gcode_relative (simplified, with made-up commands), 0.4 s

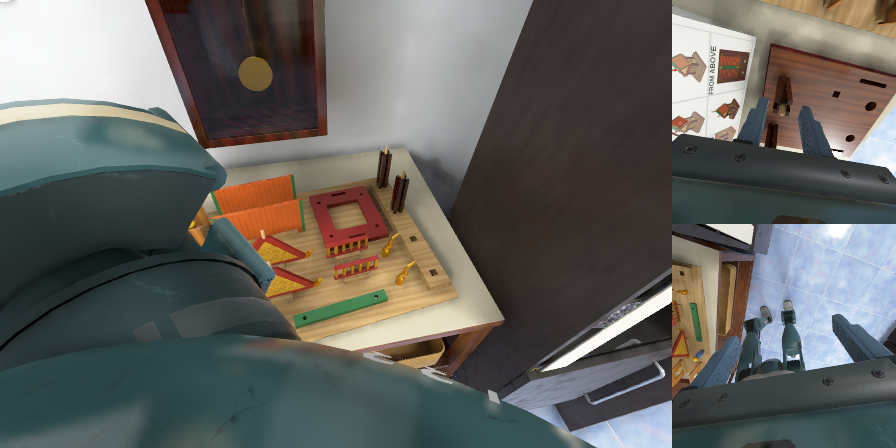R 382 -166 455, 0 0 -100, 0 -100 0, 110. L -39 720 174, 0 0 -100, -42 -91 0, 38. Base. Head 49 49. Camera 81 59 629, 44 50 -75, 75 -66 0

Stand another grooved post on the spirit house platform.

T2 G91 G1 X63.0 Y-33.7 Z1.9 A0.0 B0.0 C0.0 S45.5
